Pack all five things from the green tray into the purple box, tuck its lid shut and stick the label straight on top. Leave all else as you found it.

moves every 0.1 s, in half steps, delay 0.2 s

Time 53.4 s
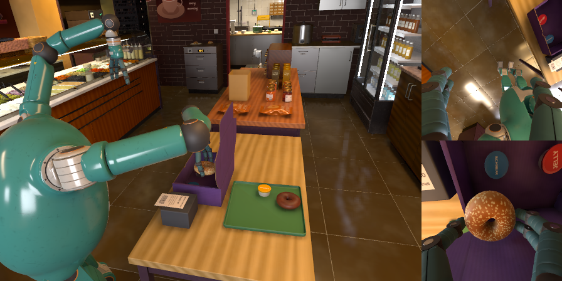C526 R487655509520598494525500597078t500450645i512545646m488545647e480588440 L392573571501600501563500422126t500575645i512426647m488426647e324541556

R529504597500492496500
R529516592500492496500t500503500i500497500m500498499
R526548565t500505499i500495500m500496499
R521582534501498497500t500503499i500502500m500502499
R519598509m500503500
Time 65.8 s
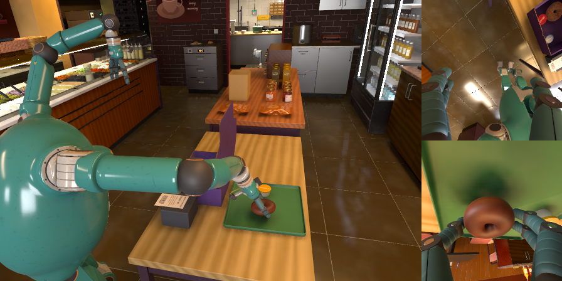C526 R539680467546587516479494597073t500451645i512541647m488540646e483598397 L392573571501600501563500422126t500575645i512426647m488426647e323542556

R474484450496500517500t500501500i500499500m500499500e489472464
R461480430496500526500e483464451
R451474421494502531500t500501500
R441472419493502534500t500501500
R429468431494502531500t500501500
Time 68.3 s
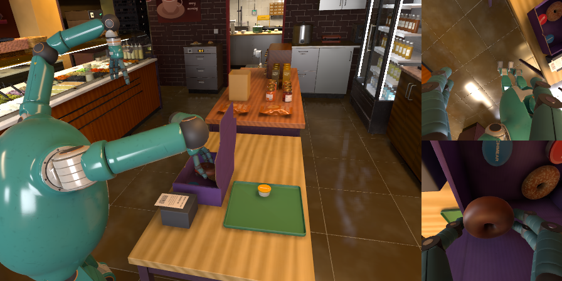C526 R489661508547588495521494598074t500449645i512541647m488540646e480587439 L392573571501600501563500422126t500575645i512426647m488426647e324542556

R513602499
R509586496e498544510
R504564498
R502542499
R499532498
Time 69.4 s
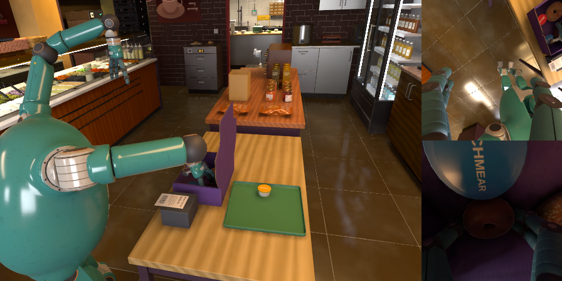C526 R491686508548588495521494597075t500449645i512541647m488540646e479603445 L392573571501600501563500422126t500575645i512426647m488426647e323542556

R500500500499500498500t500498500i500502500m500502500
Rt500497500i500503500m500503500
Rt500496500i500505500m500504500
Rt500492500i500513500m500512500
Rt500489500i500518500m500516500
Rt500489500i500513500
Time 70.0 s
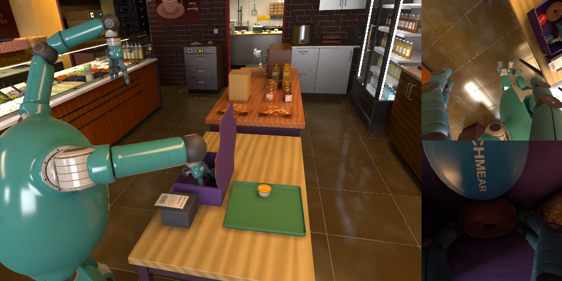C526 R491686508549587495521494597085t500444645i512547647m488546647e479603445 L392573571501600501563500422126t500575645i512426647m488426647e323542556

Rt500495500i500506500m500507500
Rt500502500
Rt500506500
hold
Rt500504500i500499500
Rt500503500
Rt500503500
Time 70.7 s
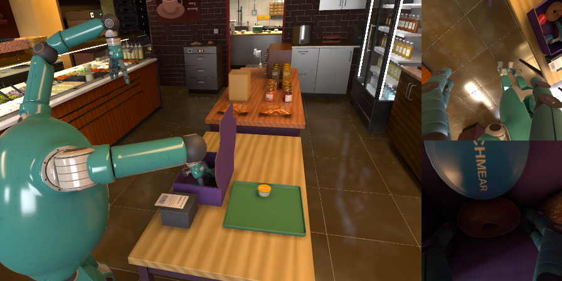C526 R491686508549587495521494598101t500440645i512559647m488559647e479603445 L392573571501600501563500422126t500575645i512426647m488426647e323542556

hold
hold
R500488500
R499468498
R498438501t500499501
R493412505
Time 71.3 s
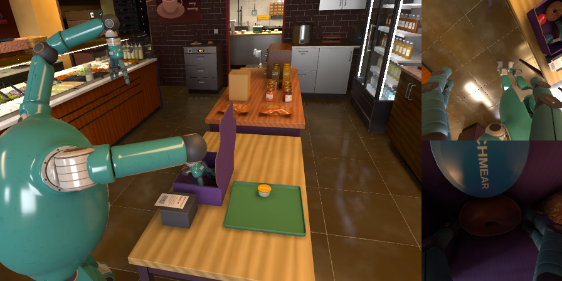C526 R491683508549587495521494598099t500442645i512558647m488559647e479601445 L392573571501600501563500422126t500575645i512426647m488426647e323542556

R488396503501500502500t500499500e502438488
R487392495500498504500e501432482
R486416467498492512500
R480452428498484520500
R479486400496478526500
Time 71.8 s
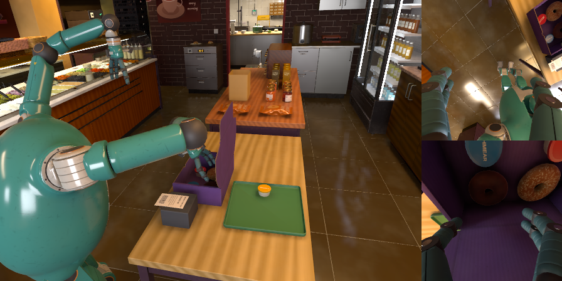C526 R487657504544590497517495598101t500441645i512558647m488559647e480586438 L392573571501600501563500422126t500575645i512426647m488426647e323542556

R479502391497474528500
R479510391498474529500
R477510392498474529500
R482510392498474529500
R488510392497474528500
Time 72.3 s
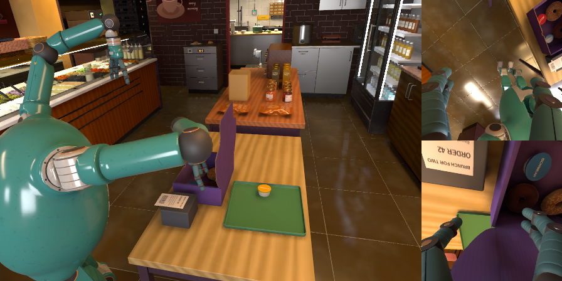C526 R481657478522597502496498600101t500441645i512558647m488559647e483584405 L392573571501600501563500422126t500575645i512426647m488426647e323542556

R504512394496472526500
R525514397496468521500
R553514412497468514500e465492430
R578516429498468505500e475490457
R597514453499470498500e490500482
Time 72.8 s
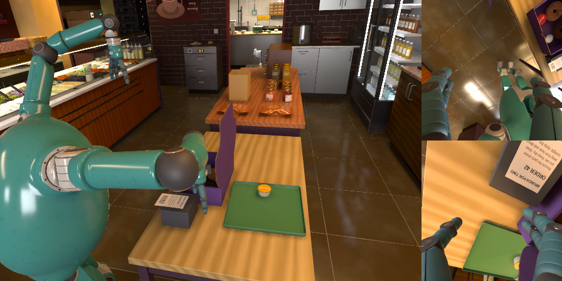C526 R487661449501600503468497595101t500441645i512558647m488559647e474582378 L392573571501600501563500422126t500575645i512426647m488426647e323542556

R607514475501470493500
R606516504504468489500
R601512532507468486500
R589510559511468484500
R575508578511470484500
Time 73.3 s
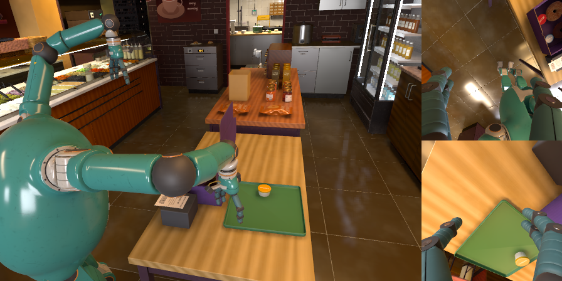C526 R515665449507599508442497582101t500441645i512558647m488559647e476585380 L392573571501600501563500422126t500575645i512426647m488426647e323541556

R566506591513472484500e529522566
R559508596513474484500e526520569
R556506598513474485500e522526571
R554506599515474485500e518530573
R552506595515474485500
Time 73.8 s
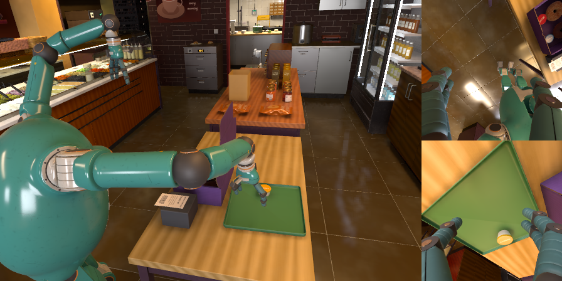C526 R532667474515596523423497564101t500441645i512558647m488559647e483592398 L392573571501600501563500422126t500575645i512426647m488426647e324542556

R548508590513476485500
R541506574510482489500
R530504554508486492500
R517502530504492494500
hold
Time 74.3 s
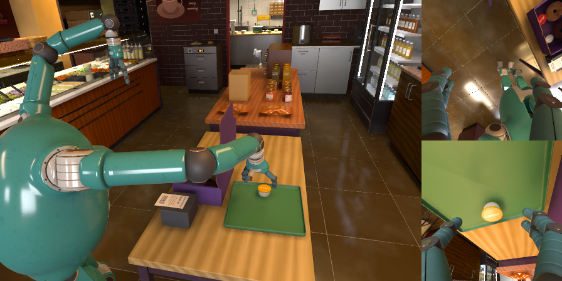C526 R543668494519592535413499549101t500441645i512558647m488559647e485600415 L392573571501600501563500422126t500575645i512426647m488426647e323542556

hold
R500500500
hold
Rt500501500
R504508505t500509500i500491500m500491500
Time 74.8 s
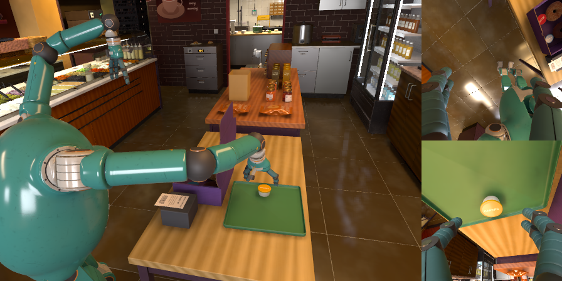C526 R543668494520591535413500549101t500441645i512558647m488559647e485601417 L392573571501600501563500422126t500575645i512426647m488426647e323542556

R509522511t500512500i500489500m500488500
R513540520i500489500m500489500
R516552526t500506500i500496500m500495500
R514552522t500501500i500501500m500500499
R510544513t500496500i500497500m500497500
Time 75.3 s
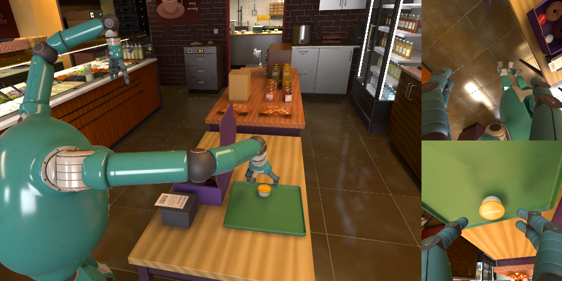C526 R546676498519592535413500549078t500452645i512547647m488547647e484606424 L392573571501600501563500422126t500575645i512426647m488426647e323542556

R506536508t500498500
R503530507i500499500m500499500
R502522504t500505500i500498500m500496500
Rt500504500i500499500m500499500
Ri500497500m500497500
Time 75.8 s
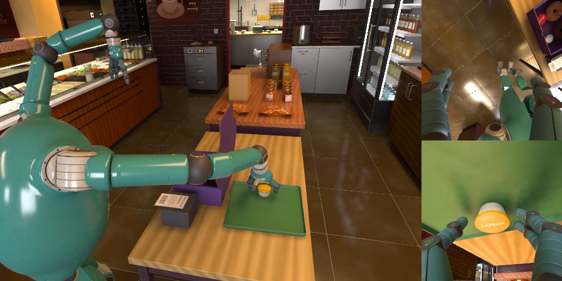C526 R547685500520592535413500549075t500453646i512546647m488544647e482613431 L392573571501600501563500422126t500575645i512426647m488426647e323542556

R502500499t500506500i500494500m500495500
Rt500501500i500500499m500501500
Ri500499500m500499500
Rt500505500i500495500m500495500
Rt500505500i500495500m500495500
Rt500505500i500495500m500495500
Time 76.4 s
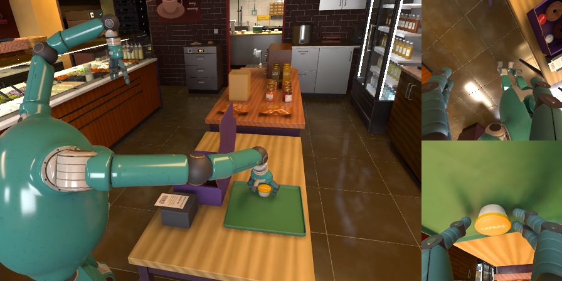C526 R547685500520591535413500549068t500457646i512542647m488541647e482613431 L392573571501600501563500422126t500575645i512426647m488426647e323542556

Rt500505500i500495500m500495500
Rt500505500i500495500m500495500
Rt500505500i500495500m500495500
Rt500505500i500495500m500495500
Rt500505500i500495500m500495500
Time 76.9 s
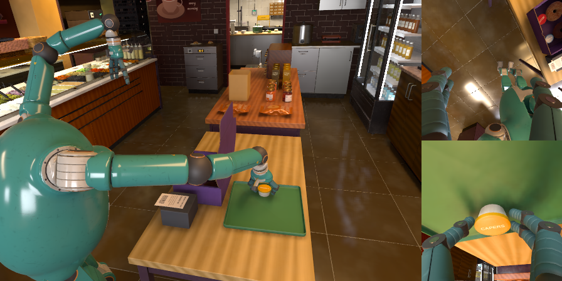C526 R547685500520591535413500549053t500464646i512535647m488534647e482613431 L392573571501600501563500422126t500575645i512426647m488426647e323542556

Rt500501500i500495500m500499500
Ri500495500
Rt500499500i500499500
Rt500505499i500499499m500497499
Rt500509498i500497499m500494499
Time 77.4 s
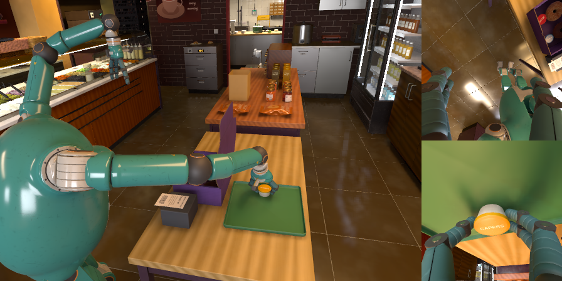C526 R547685500520591535413500549048t500466646i512530647m488532647e482613431 L392573571501600501563500422126t500575645i512426647m488426647e323542556

Rt500511498i500494499m500493499
Ri500493499m500493499
Ri500492499m500492499
hold
hold
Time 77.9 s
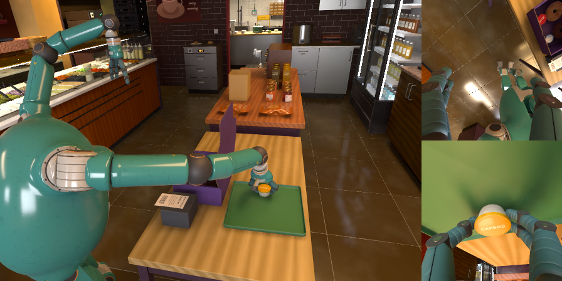C526 R547685500520591535413500549044t500469645i512529647m488531647e482613431 L392573571501600501563500422126t500575645i512426647m488426647e323542556

R500478500
R498454496e509466481
R489432481e513446451
R474428461e514440422
R459442435e508446394
R446470415501498502500e499456378
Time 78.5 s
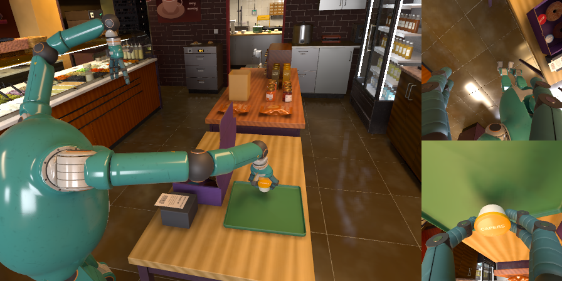C526 R545673496520591535413500549044t500469645i512529647m488531647e485603421 L392573571501600501563500422126t500575645i512426647m488426647e323541556

R439488404e488462377
R439492404e478464385
R440488406500498500500
R435490406
R429488411501496502500
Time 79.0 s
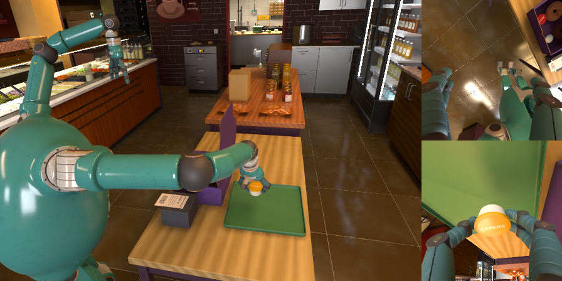C526 R530667472520591536412501548044t500469645i512529647m488531647e481593390 L392573571501600501563500422126t500575645i512426647m488426647e323541556

R422486421
R411484441
R401482462498496501500
R393482490
R392480517501496502500
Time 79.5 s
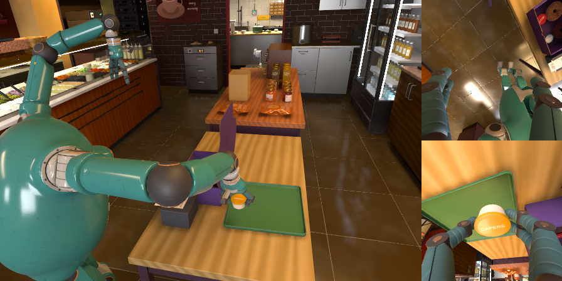C526 R507663454519591536411500546044t500469645i512529647m488531647e468583368 L392573571501600501563500422126t500575645i512426647m488426647e323541556

R400480541501496502500
R411482561498496501500
R428484581498494501500e545510563
R449486598501494502500
R471488609501494502500
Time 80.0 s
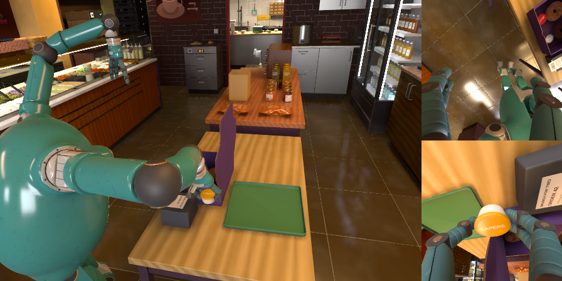C526 R482658465518591537410500543044t500469645i512529647m488531647e471583373 L392573571501600501563500422126t500575645i512426647m488426647e323541556

R487492610
R497492615500496500500
R502494615500494500500
R504494614502494499500
R505494611502496499500
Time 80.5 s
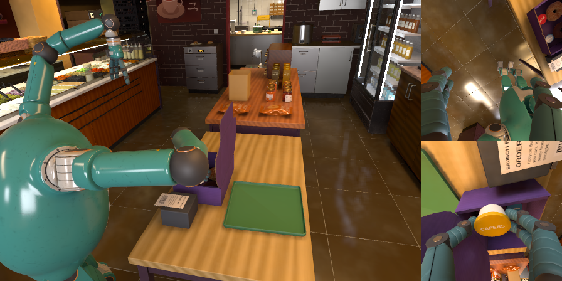C526 R478656492515592537408500539044t500469645i512529647m488531647e483589401 L392573571501600501563500422126t500575645i512426647m488426647e323541556

R505496611500496500500e503508608
R503506608500496500500
R504540583502496499500
R503576553
R503600523
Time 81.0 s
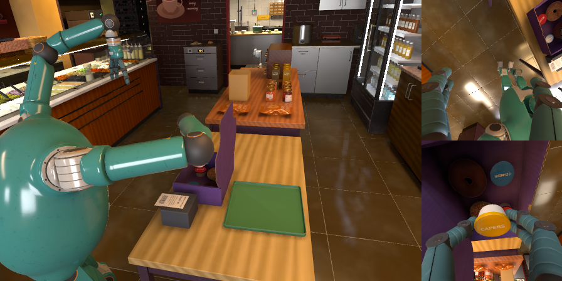C526 R479658524513592538406499535044t500469645i512529647m488531647e484594428 L392573571501600501563500422126t500575645i512426647m488426647e323542556

R502602504
R499582498
R499560498
R500540500e496516506
R500530500
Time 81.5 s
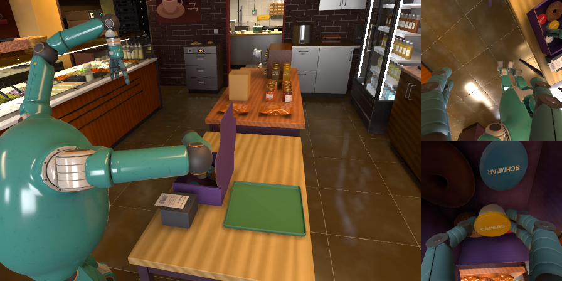C526 R479681527514591538406499535044t500469645i512529647m488531647e483608433 L392573571501600501563500422126t500575645i512426647m488426647e323542556

R502516499
R499508498
hold
hold
Rt500504499i500496499m500496499
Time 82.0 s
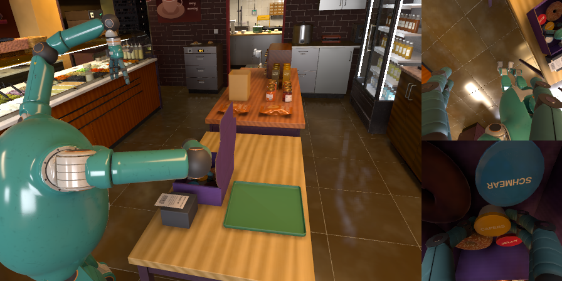C526 R479685527514591539406499535044t500469645i512529647m488531647e482609434 L392573571501600501563500422126t500575645i512426647m488426647e323542556

Rt500501500i500499500m500499500
Rt500499500i500502500m500502500
Rt500497500i500503500m500503500
Rt500496500i500504500m500504500
Rt500492500i500508500m500508500
Rt500493500i500508500
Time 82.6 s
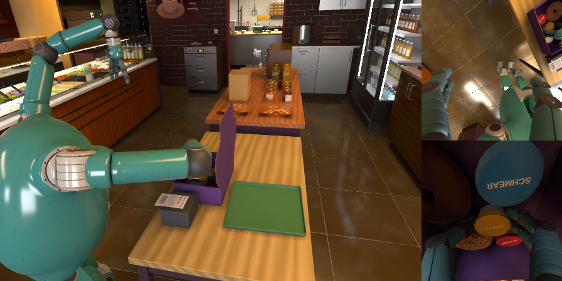C526 R479685526514591539406499535050t500466645i512532647m488534647e482609433 L392573571501600501563500422126t500575645i512426647m488426647e323542556

Rm500504500
hold
hold
hold
hold
R500482500
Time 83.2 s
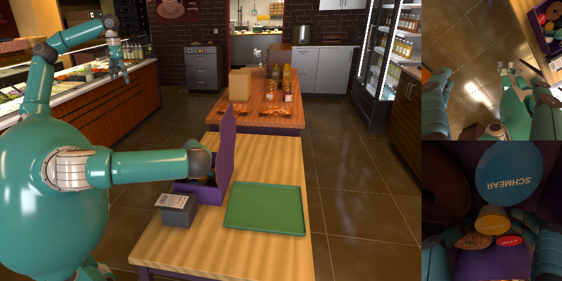C526 R479685526514591539406499535064t500459645i512540647m488540647e482609433 L392573571501600501563500422126t500575645i512426647m488426647e323542556

R500460500
R500434500
R498418496
R494408487501500508500
R494406476505502517500
